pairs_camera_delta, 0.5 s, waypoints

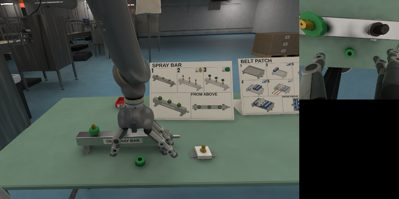R -38 175 570, 4 91 42, 100 -3 -2, 150, tips 0 -87 178, 30 113 166, 0 87 179, -30 118 163. Base. Camera 458, -4 -91 -42

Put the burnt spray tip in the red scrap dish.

position x=-1 y=-14 z=-7 rotation rx=+0.4 ry=+0.3 rz=-0.1 grip=-14 thumb thumb_x=+0 thumb_y=+6 thumb_z=-3 index index_x=+0 index_y=+11 index_z=-10 middle middle_x=+0 middle_y=-9 middle_z=-1 ring ring_x=+0 ring_y=+7 ring_z=-6 | base forward=+0 left=+0 turn_left=+0.0
